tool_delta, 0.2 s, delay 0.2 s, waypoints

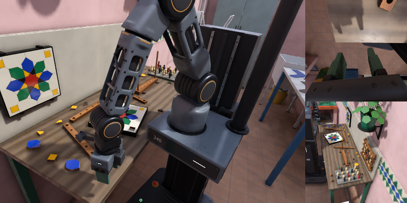R -92 474 367, 0 100 -1, 26 1 97, 50. Base. Camera 561, 5 50 87, 100 -10 0

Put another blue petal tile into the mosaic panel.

R513503503 B500500501
